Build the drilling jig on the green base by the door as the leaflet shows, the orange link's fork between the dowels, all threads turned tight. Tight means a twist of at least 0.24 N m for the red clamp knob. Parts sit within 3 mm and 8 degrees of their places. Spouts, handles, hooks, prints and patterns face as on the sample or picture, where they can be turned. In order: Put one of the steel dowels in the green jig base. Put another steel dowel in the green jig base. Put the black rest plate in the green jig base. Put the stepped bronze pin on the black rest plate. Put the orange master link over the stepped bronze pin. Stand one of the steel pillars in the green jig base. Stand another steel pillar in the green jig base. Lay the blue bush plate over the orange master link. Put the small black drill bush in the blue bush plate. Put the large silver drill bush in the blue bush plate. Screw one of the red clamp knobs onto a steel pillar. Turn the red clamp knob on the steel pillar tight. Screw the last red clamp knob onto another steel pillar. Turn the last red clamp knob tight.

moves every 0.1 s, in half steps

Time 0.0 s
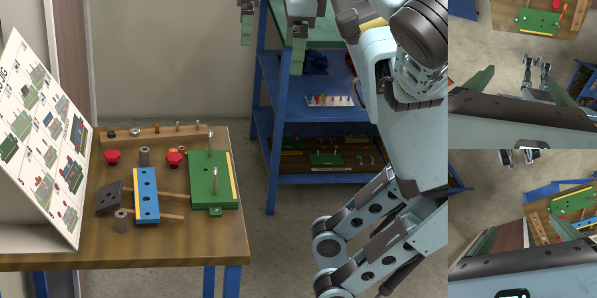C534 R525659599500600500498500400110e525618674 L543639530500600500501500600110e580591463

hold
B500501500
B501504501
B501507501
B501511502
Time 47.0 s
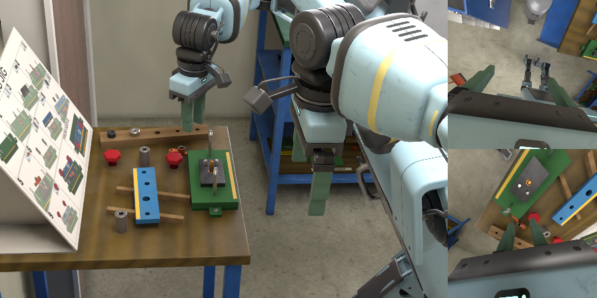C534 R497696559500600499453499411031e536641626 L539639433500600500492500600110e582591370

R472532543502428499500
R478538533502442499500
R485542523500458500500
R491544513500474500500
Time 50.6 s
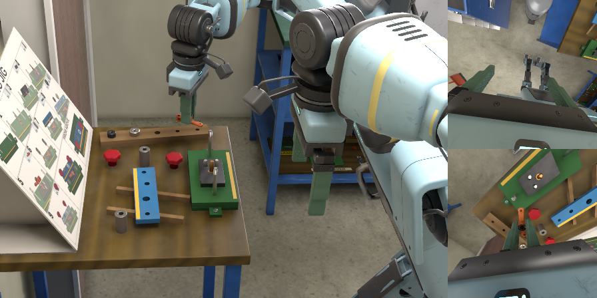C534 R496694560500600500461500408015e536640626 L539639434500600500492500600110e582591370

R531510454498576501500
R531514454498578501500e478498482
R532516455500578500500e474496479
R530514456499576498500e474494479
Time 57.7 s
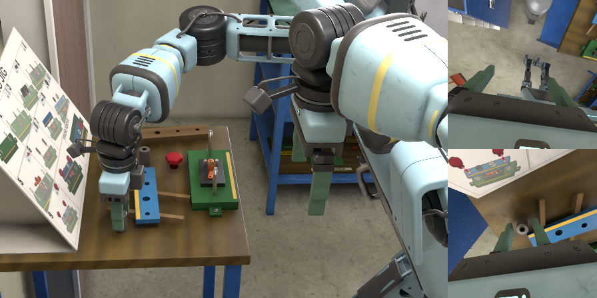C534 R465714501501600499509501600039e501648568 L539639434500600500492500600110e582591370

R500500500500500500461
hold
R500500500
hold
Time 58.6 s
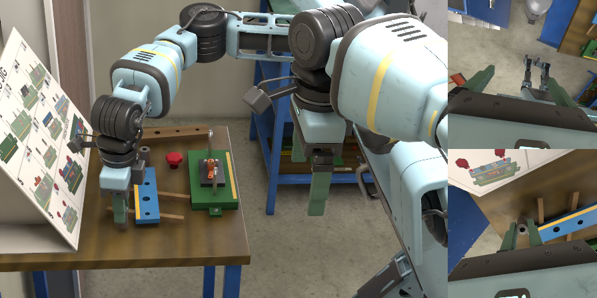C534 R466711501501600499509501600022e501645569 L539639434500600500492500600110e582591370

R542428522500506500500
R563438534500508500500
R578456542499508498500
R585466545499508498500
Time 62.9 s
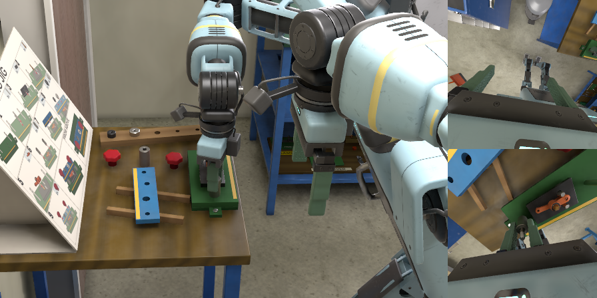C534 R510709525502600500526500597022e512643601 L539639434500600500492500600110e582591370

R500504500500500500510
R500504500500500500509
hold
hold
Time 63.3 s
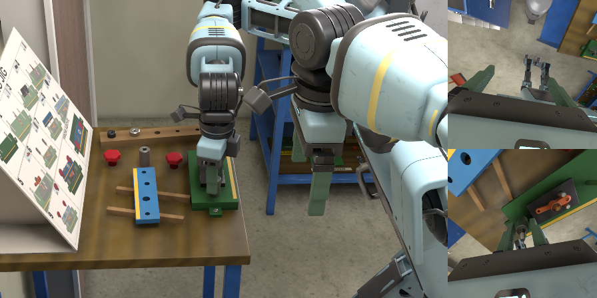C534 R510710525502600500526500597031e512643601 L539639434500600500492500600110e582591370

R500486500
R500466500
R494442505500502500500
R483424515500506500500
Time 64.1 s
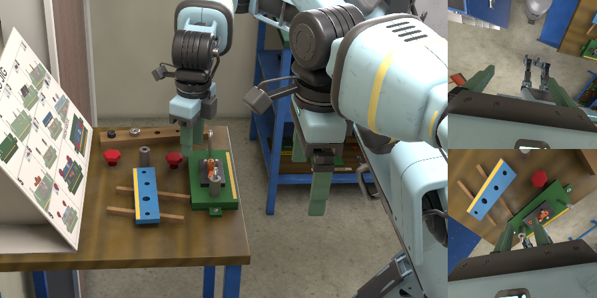C534 R496695536501600499544500590039e518636609 L539639434500600500492500600110e582591370

R421516566501530502500
R421516566501530502500 L500500500
R423520565502532499500
R424518562501530502500
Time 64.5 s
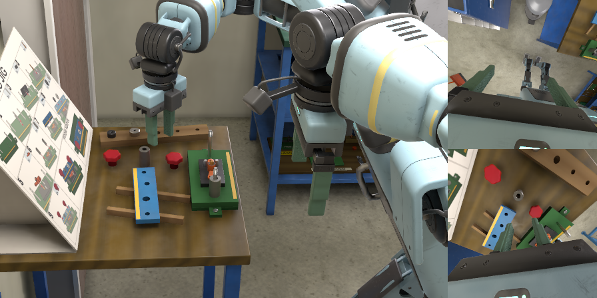C534 R479698550501600499563500577039e522638614 L539639434500600500492500600110e582591370

R439522552501524502500
R460528533501516502500
R482526513
R495516503
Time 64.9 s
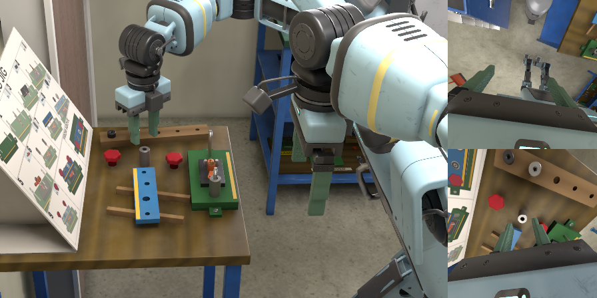C534 R472703556500600499571500571039e522641614 L539639434500600500492500600110e582591370

R498506501
R500502500
hold
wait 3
R500512500
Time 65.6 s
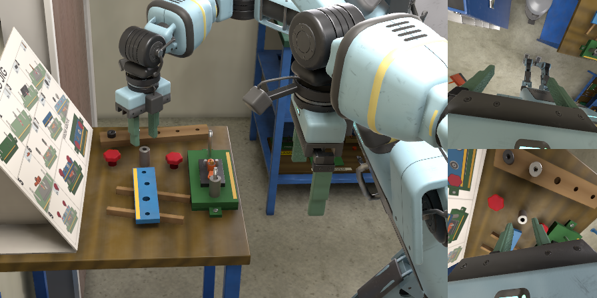C534 R472704556500600500571500571039e522641614 L539639434500600500492500600110e582591370

R502526499499502498500
R502534499
R500534500
R500532500
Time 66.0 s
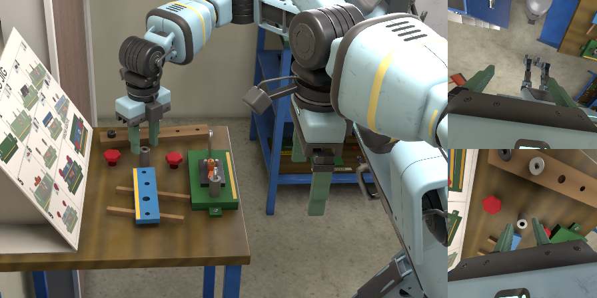C534 R472710556501600499571500570039e522644614 L539639434500600500492500600110e582591370

R500526500
R500518500
R500510500
hold
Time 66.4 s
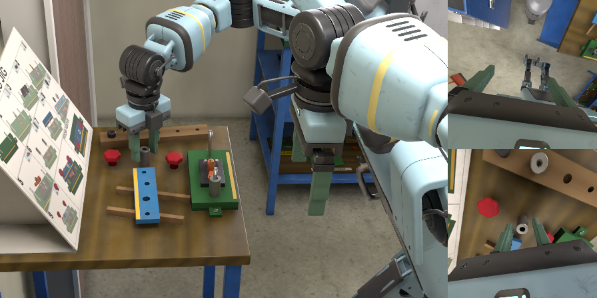C534 R472714556501600499571500570039e521646613 L539639434500600500492500600110e582591370

hold
R500500500502500499461
hold
hold
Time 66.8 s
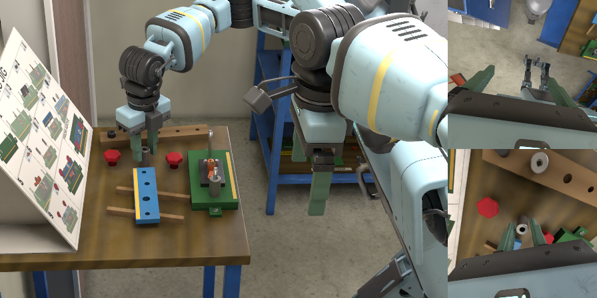C534 R472714556501600500571499570023e521646613 L539639434500600500492500600110e582591370

hold
hold
hold
R503482501e504486505
R510462502500502500500e510476511
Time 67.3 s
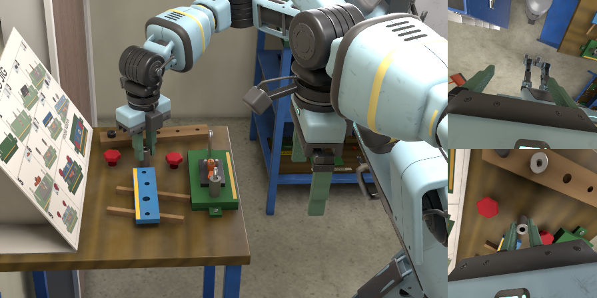C534 R472713556501600500571499570021e521645613 L539639434500600500492500600110e582591370

R530446503498510501500
R555442504500516500500
R571440503500520500500
R578448504500522500500
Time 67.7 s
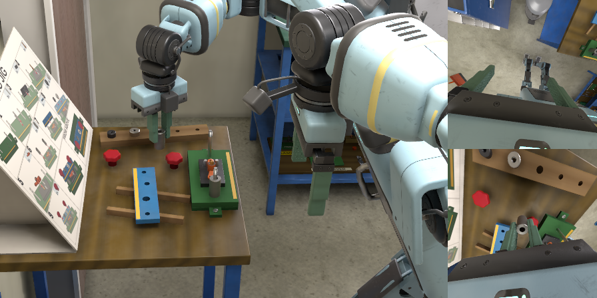C534 R480703557500600500577500564021e527640619 L539639434500600500492500600110e582591370

R580452505499522498500
R581452507499522498500
R579452506499522498500e541480529
R574460506501522497500
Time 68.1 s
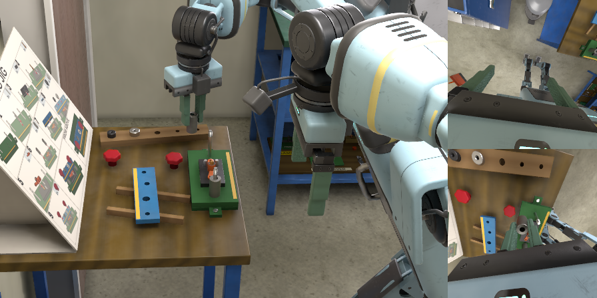C534 R497693558500600499586500551021e536637626 L539639434500600500492500600110e582591370

R555482504501516497500
R532506502499510498500
R512512501500504500500
R504508500
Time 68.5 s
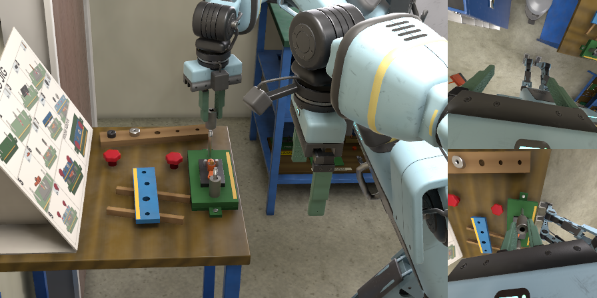C534 R507691559501600499591499542021e540637629 L539639434500600500492500600110e582591370

hold
hold
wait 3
R497502499
R497504499
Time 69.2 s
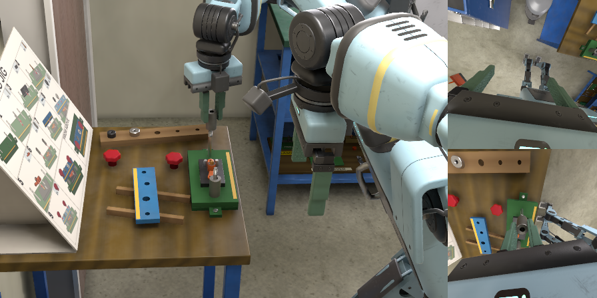C534 R507691559501600500591499542021e540637629 L539639434500600500492500600110e582591370

R498508501
R500510500
R500512500
R500514500
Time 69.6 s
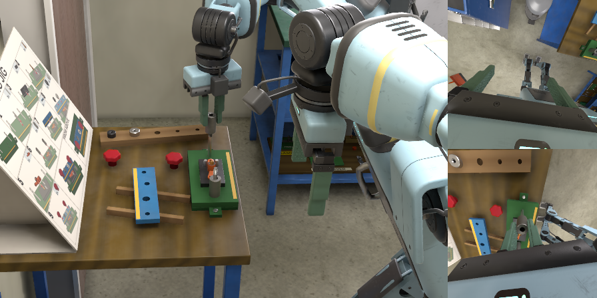C534 R507693559501600500591499542021e540638629 L539639434500600500492500600110e582591370

R500514500
R500512500
R500512500
R500510500
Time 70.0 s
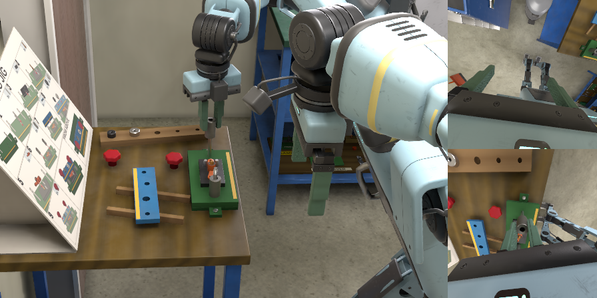C534 R507696559501600500591499542021e540639629 L539639434500600500492500600110e582591370

R500506500
hold
hold
hold
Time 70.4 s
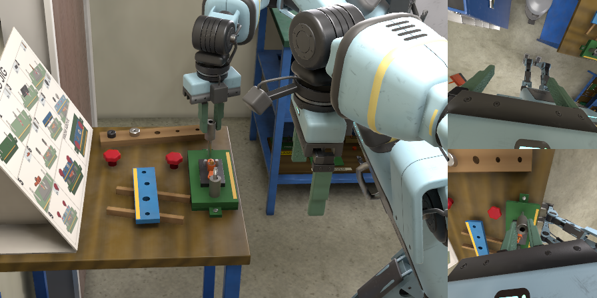C534 R507697559501600500591499542021e540640629 L539639434500600500492500600110e582591370

R500516500
R500534500
R500542500
R500540500
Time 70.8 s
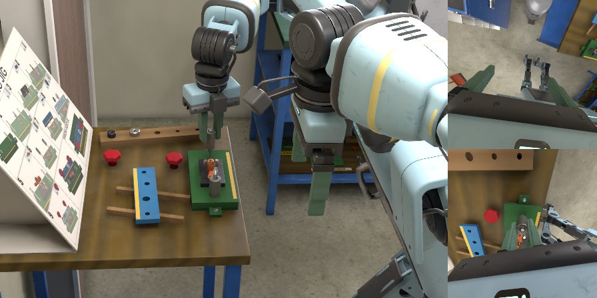C534 R507704559501600500591499542021e539642629 L539639434500600500492500600110e582591370

R500532500
R500524500
R500516500
R500510500
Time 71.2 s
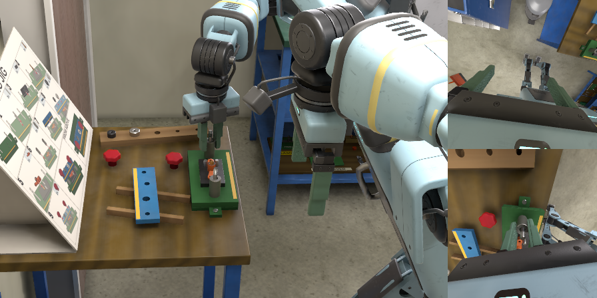C534 R507709559501600500591499542021e539644628 L539639434500600500492500600110e582591370

R500504500
hold
hold
R500504500500500500510
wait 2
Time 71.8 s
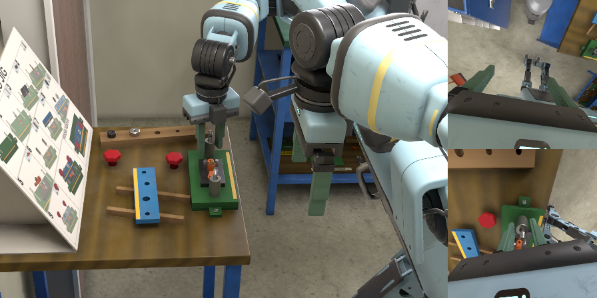C534 R507710559501600500591499542031e539645628 L539639434500600500492500600110e582591370

hold
R500488500
R500466500e504480505
R495440494
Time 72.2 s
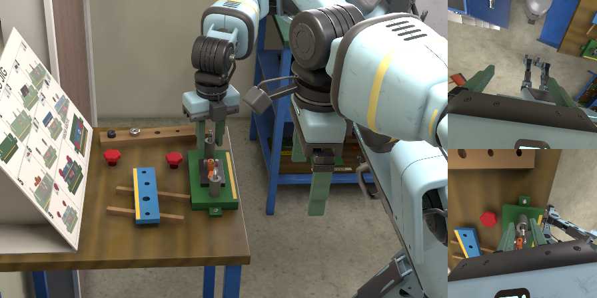C534 R507707559501600500591499542031e539643628 L539639434500600500492500600110e582591370

R484422481500504500500
R466434463500510500500
R448468443500514500500
R436498429500516500531
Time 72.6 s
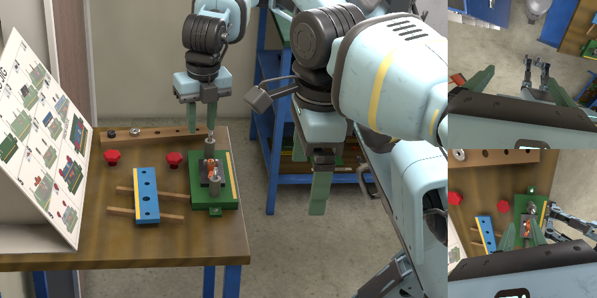C534 R502694554501600500593500537031e531637622 L539639434500600500492500600110e582591370

R431514423500518500500e422494423
R431520423500518500500e431492423
R433520424500518500500
R434522425501516502500
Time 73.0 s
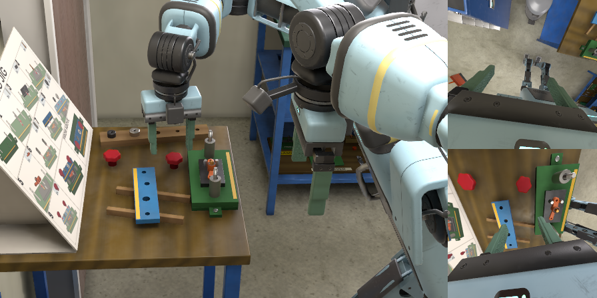C534 R486697535501600500597499523062e516636606 L539639434500600500492500600110e582591370

R437534431500516500500
R449538447498514501500
R472542469
R490536489
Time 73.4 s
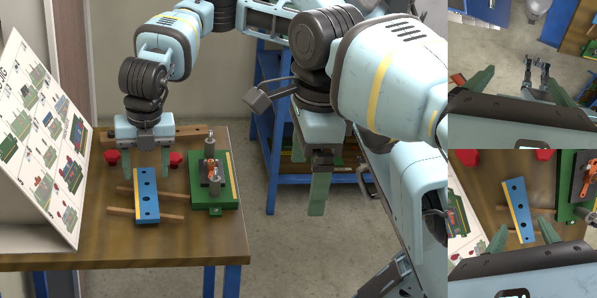C534 R475705524502600500599498514062e508641593 L539639433500600500492500600110e582591370

R497520499
R500508500501500502500
hold
R500500500
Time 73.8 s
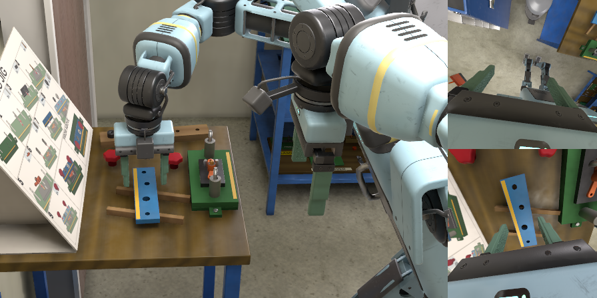C534 R475708523501600500599499514062e508642592 L539639434500600500492500600110e582591370

hold
hold
hold
R501514502
R502528504
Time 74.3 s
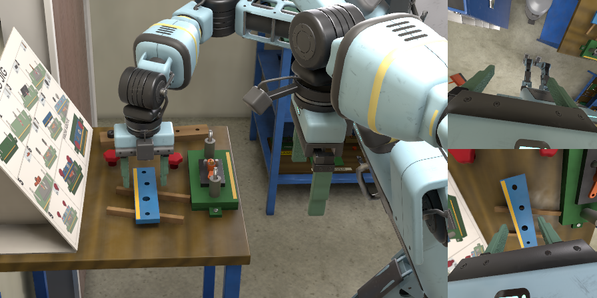C534 R475710524501600500599499514062e508642592 L539639434500600500492500600110e582591370

R502534504
R501528502
R500520500
R499510498
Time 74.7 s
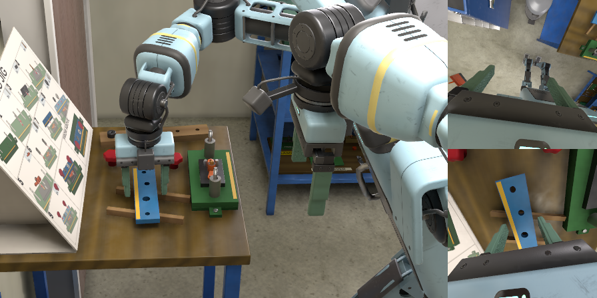C534 R475715524501600500599499514062e508645592 L539639434500600500492500600110e582591370

hold
R500502500
R500502500500502500460
R500500500500502500460
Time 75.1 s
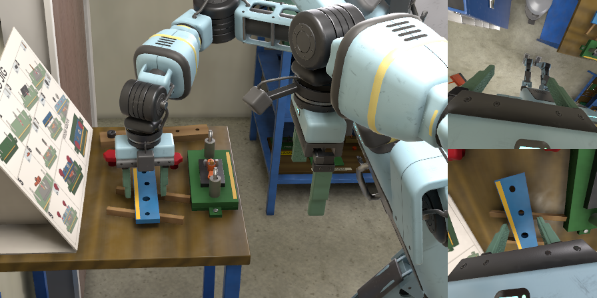C534 R475715524501600500599499513052e508646592 L539639434500600500492500600110e582591370

R500500500500500500460
R500500500500500500460
R500500500500500500490
R500500500500500500490
R500500500498500501490
hold
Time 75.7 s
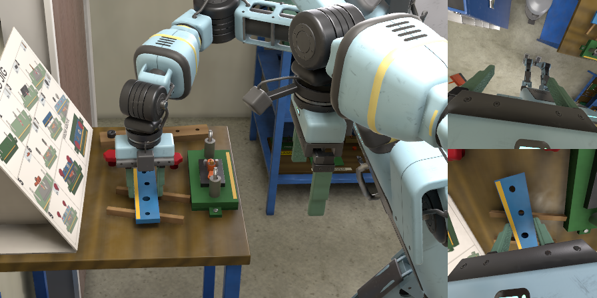C534 R475715524501600500599499513045e508646592 L539639434500600500492500600110e582591370

R500500500500500500500
hold
hold
R500474500
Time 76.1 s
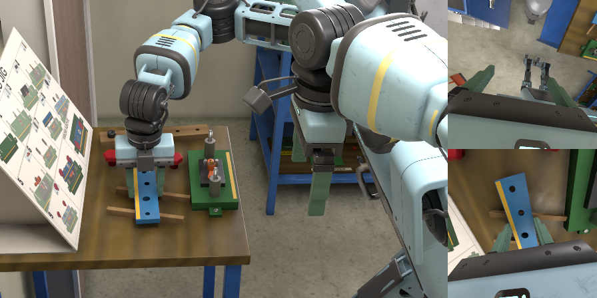C534 R475715524501600500599499513045e508646592 L539639434500600500492500600110e582591370

R501450502500498500500
R503428501498488501500
R511426504500476500500e506458508
R513438505500466500500
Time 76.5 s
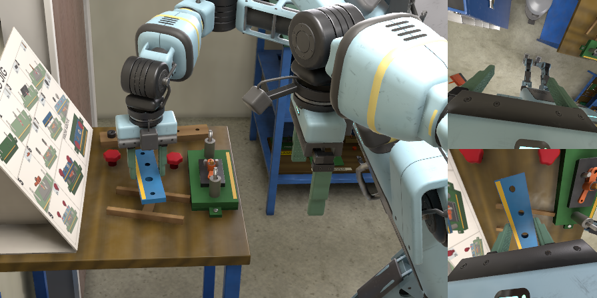C534 R476704524501600500597499522045e509640594 L539639434500600500492500600110e582591370

R515458508500460500500
R519470511500446500500
R525470514501432502500
R532472515501420502500
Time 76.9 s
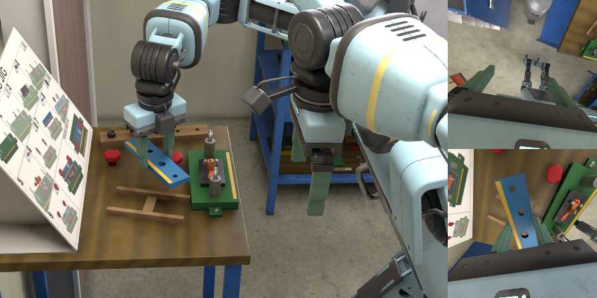C534 R481696527500600500576500565045e511637597 L539639434500600500492500600110e582591370

R536478518500414500500
R534482519500412500500e517492525
R533486517500410500500e516492523
R533488517500410500500e516496523
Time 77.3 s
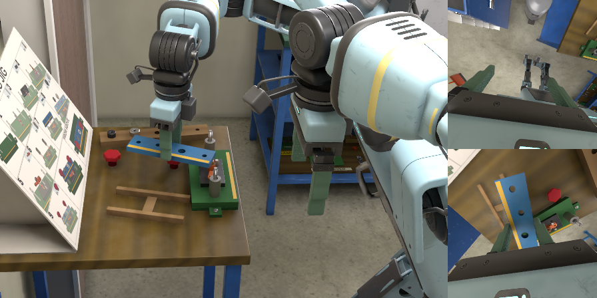C534 R489693531500600500520500598045e514636603 L539639434500600500492500600110e582590370

R536490518500410500500e517502525
R534484519500410500500e518502527
R534488519500410500500e518498522
R533486517500410500500
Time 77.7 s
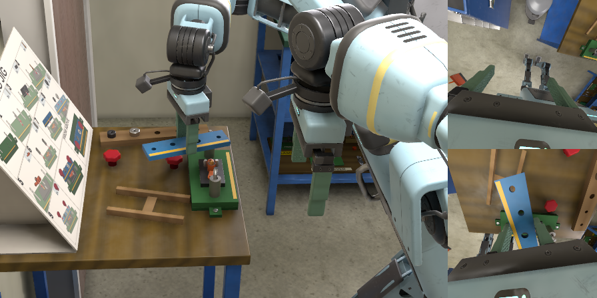C534 R495692535500600500462500593045e518636608 L539639434500600500492500600110e582592370

R533484517500410500500
R536492518502410499500
R535488516500410500500
R533490517500414500500e519500520
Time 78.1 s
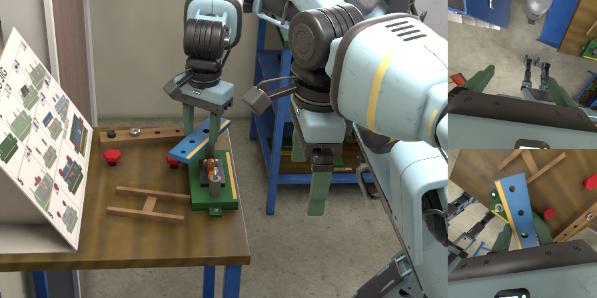C534 R503690539500600499409500542045e522637613 L539639434500600500492500600110e582591370

R531496518500420500500e520502522
R525502514500434500500e516500514
R518508509501452497500
R512516505502468499500
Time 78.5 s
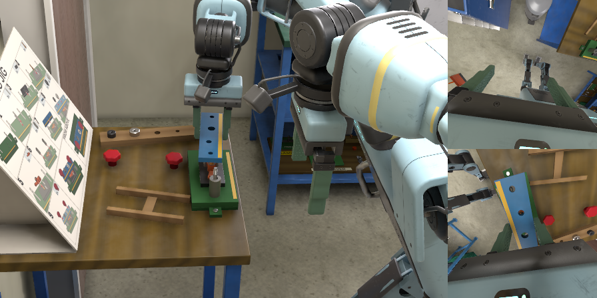C534 R508692542501600500400501499045e525638617 L539639434500600500492500600110e582590370

R511526504502480499500
R505516502500490500500
R501506502
R500498500
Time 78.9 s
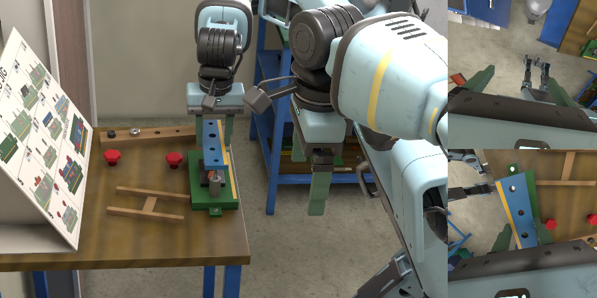C534 R509696542501600500400501492045e525640617 L539639434500600500492500600110e582590370

hold
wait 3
R500496500
R499500498
R501504497
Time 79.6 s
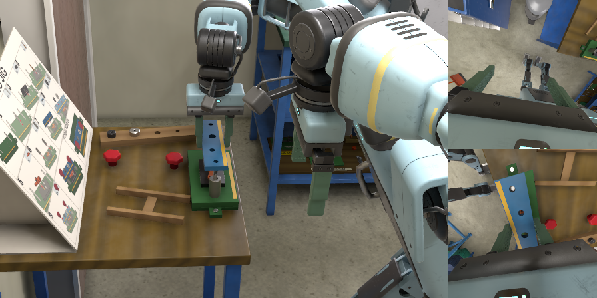C534 R509696542501600500400501492045e525640617 L539639434500600500492500600110e582590370

R502506499
R500508500
R500510500
R500510500
